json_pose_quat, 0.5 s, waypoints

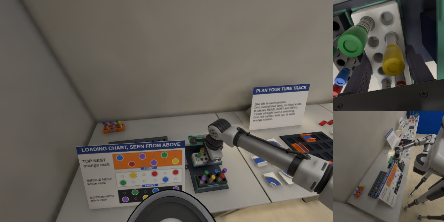R 549 -169 897, 1 -2 -100, 98 20 0, 49. Base. Camera 253 8 1465, 74 7 -67, 9 -100 0
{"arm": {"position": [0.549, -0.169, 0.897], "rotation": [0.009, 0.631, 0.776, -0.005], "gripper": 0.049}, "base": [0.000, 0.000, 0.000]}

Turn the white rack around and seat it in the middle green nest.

{"arm": {"position": [0.549, -0.169, 0.896], "rotation": [0.011, 0.631, 0.776, -0.005], "gripper": 0.062}}
